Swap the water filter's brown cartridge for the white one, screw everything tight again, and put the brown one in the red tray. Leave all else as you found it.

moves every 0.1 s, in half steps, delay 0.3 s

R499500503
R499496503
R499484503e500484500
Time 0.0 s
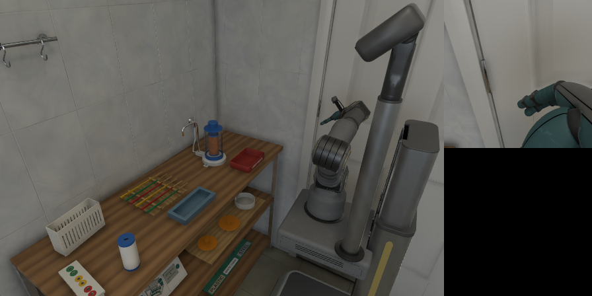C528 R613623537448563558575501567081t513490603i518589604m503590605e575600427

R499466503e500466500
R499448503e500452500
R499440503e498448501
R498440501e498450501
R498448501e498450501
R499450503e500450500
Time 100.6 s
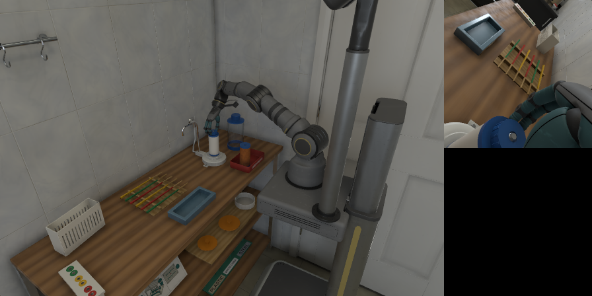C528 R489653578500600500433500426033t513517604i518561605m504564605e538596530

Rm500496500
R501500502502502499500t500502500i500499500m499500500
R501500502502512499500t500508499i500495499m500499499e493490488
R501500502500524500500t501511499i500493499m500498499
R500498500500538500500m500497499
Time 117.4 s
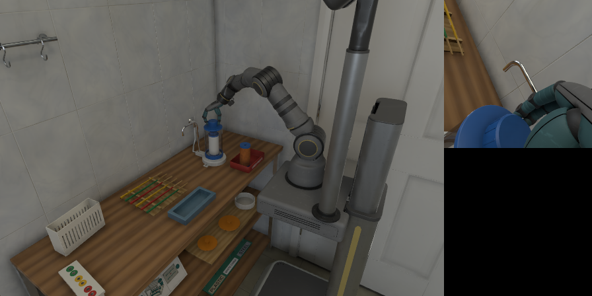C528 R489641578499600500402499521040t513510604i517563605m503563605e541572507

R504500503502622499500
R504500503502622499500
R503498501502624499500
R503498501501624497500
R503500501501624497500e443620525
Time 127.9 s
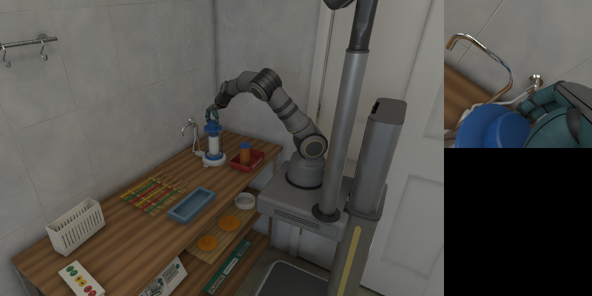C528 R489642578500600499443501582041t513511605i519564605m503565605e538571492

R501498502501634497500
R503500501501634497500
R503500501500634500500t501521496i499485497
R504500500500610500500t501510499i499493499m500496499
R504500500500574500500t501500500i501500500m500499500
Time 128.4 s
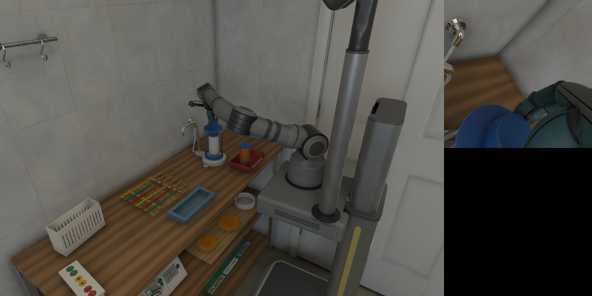C528 R489642578500600500550500587041t512511605i518564605m503564605e516602486

Rt501499500i500501500m500501500
R502498499499504498500t501499500i500502500m500502500
R500500500498466501500t501499500i500502500m500502500e489498456
R498498501498426501500t500497500i500503500m500503500
R498498501498394501500t500492500i500510500m500509500
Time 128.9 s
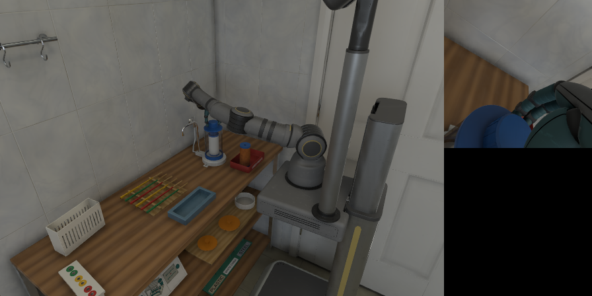C528 R490642578501600501586499550045t512508605i519565606m503566606e517607502

R500498500500380500500i499511500m500510500
R502500499502376499500t500496500i499508500e524426416
R503500501503376501500
R503500501503378501500
R503502501502378499500
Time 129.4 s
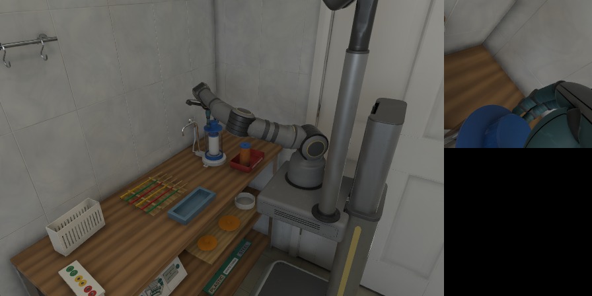C528 R489642578500600499539501592061t513501605i518576606m503575606e516601486

R502502499502378499500e603378576
R500500500502376499500
R498494501501376502500
R499490503501376502500t500499500i500501500e554480598
R499492503501376502500t500504500i500496500m500496500e521512591
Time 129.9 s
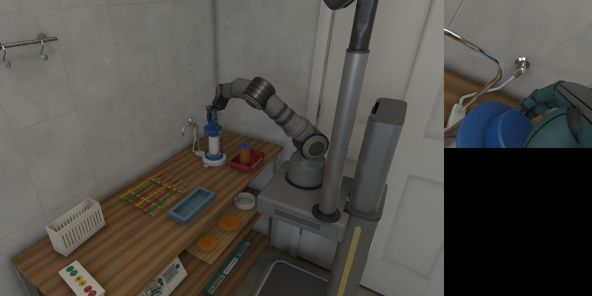C528 R489644578501600499440501580063t513501605i518577606m503577606e536572491

R498496501499376503500t500504500i500497500e499538590
R501500502499374503500i500497500
R503500501498374501500t500501500i500501500m500499500
R505502502497378499500t500506500i500496500m500497499
R504502500497382499500t500501500i500499500m500499500
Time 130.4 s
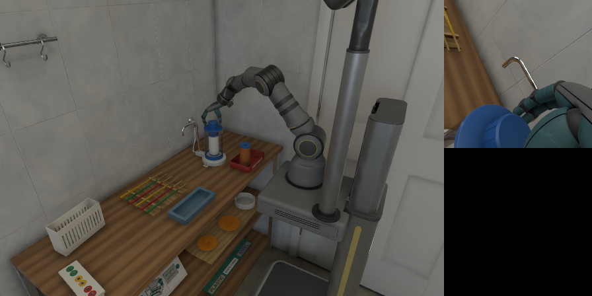C528 R488642578500600501400500507058t513504605i518575606m503574606e542571507

R504502500497406499500t500503500i500497500m500495500
R504502500t500503500i500497500m500495500
Rm500495500
Rt500503500i500496500m500495500
Rt500504500i500496500m500495500
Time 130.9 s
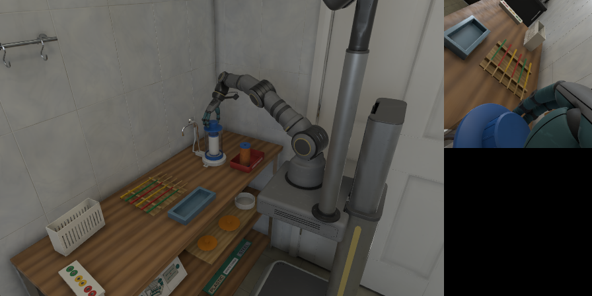C528 R489642578500600500430500428051t513507605i518572606m503570605e541590528

Rt500499500i500496500m500499500
Ri500495500
Rt500502500i500498500m500498500
R501500502500506500500t501513499i500492499m500494499
R503500501500516500500t502526495i499484497m500490498
R501500502500538500500t503534490i499478494m500488496
R498498501500574500500i499478494m500488496e499426436
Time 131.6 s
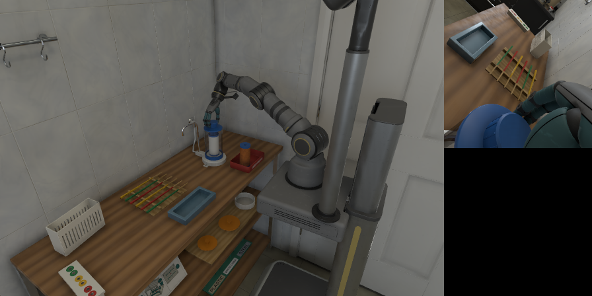C528 R489642578500600499432499426044t513509605i518566606m503566606e541593530

R498498501500602500500t503534490i499475493m501485496
R498498501500618500500
R501498502500622500500t503534489i500476493
R501500502502622499500e512438405
R501500502502622499500
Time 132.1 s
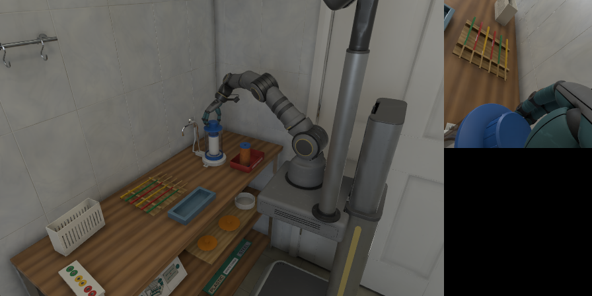C528 R489643578500600499406500466040t513512605i517565605m503564605e541582521

R501500502502622499500
R504502503500624500500e461502405
R504502503500624500500
R502502504502622499500
R502500504503622496500
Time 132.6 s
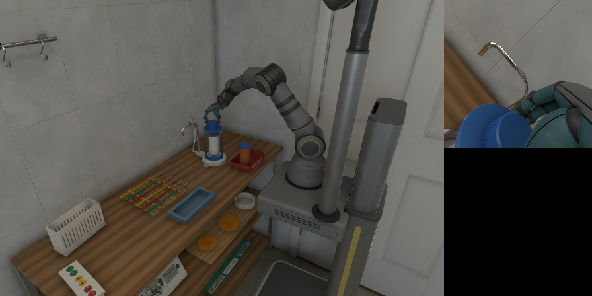C528 R489643578500600499418500557040t511512604i520564605m504564606e543569501

R501498502503610496500
R501498502504584498500t505535490
R501498502502560499500t506532491i497480494m500488496e461572492
R504498503500546500500t508535490i497478494m499486496
R504500503500538500500t509535489
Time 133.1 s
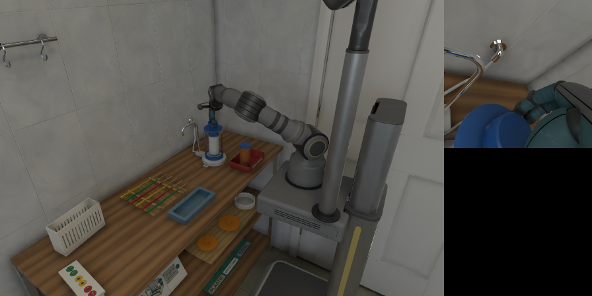C528 R489643578500600500494500600040t510511604i520564605m504564606e524585481

R503500501500530500500t510535489
R503498501500522500500
R503498501499516498500
R503498501500516500500t512536489
R503500501500516500500
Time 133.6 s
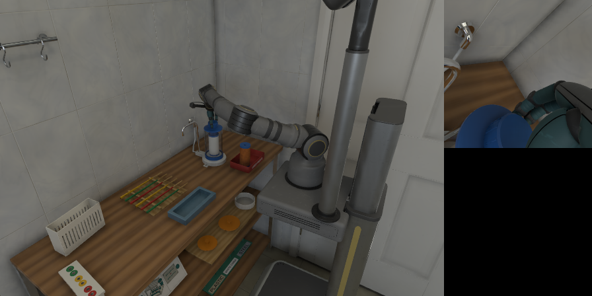C528 R489643578500600501525499597040t508511604i519564605m503564606e518597480

R503498501500516500500
R501498502500498500500
Rt513536489
hold
hold
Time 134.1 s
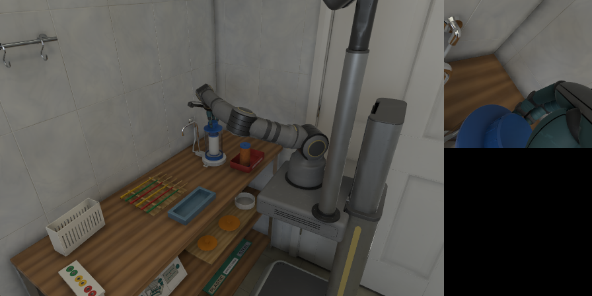C528 R489643578500600501535499594040t508511604i519563605m503564606e517599482

hold
Rt510528493i498483496m500490497
Rt504510499i499494499m500496499
Rt500499500i500501500m500501500
Rt500499500i500501500m500501500
Rt501499500i500502500m500502500
Rt501499500i500502500m500502500
Rt502495500i500506500m500505500
Rt503492500i500509500m500508500
Rt503496500i499506500
Rt502500500
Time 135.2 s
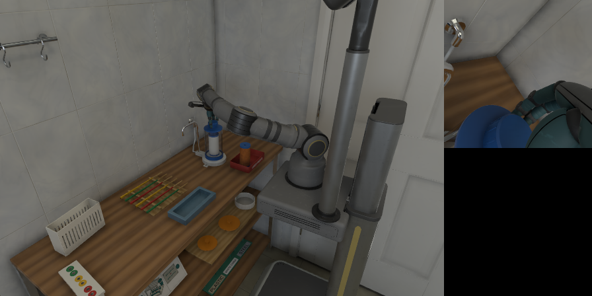C528 R489643578500600501531499595046t509508604i519566605m503566606e517598482

R502496499t501499500i499503500m500504500
R502472499t500494500i500508500m500508500
R504444498500498504500t500492500i500509500m500509500
R513428491504492516500
R529430477508486527500
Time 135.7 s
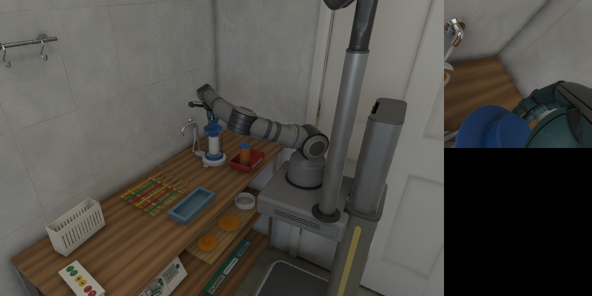C528 R489642578500600501531499595060t512503604i518575606m503575606e518598481

R543440463508482535500e553428425
R550452454507480537500
R555462451507482537500
R554468452507482537500
R548478458503486530500
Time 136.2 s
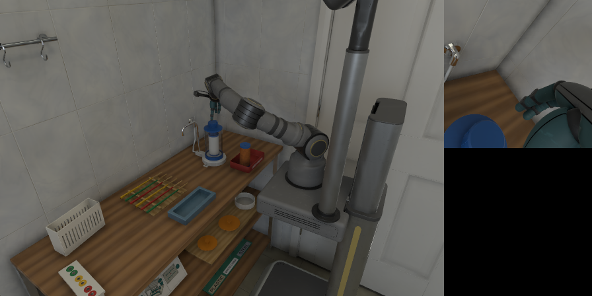C528 R493628574483598504523500597075t512495604i518583605m503583606e527584470

R536486471501490522500
R521494484500494512500
hold
hold
hold
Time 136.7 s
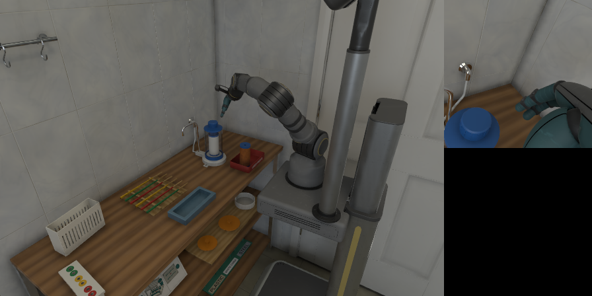C528 R503622565460592505512500599075t512495604i518583605m503583606e542572461

hold
hold
hold
R499500503
hold
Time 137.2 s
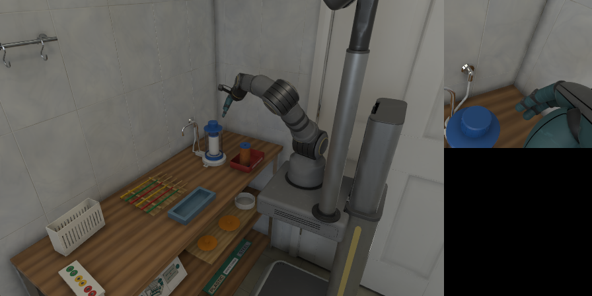C528 R503622564458591504511500599075t512495604i518583605m503583606e544571461

hold
hold
hold
hold
hold
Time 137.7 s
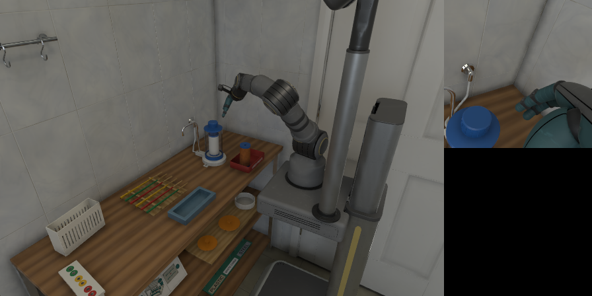C528 R503622564458591504511500599075t512495604i518583605m503583606e544571461

done
